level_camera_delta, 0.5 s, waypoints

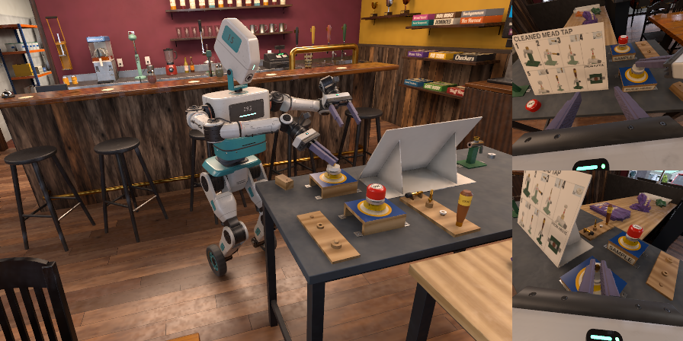R 281 492 1155, 69 50 -53, -61 0 -79, 12. L 406 407 1395, 26 58 -78, -95 0 -31, 80. Base. Camera 618, -2 41 91, 100 6 0

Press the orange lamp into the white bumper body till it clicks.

R500501500500500500522 L520504500500498500500 B500500500
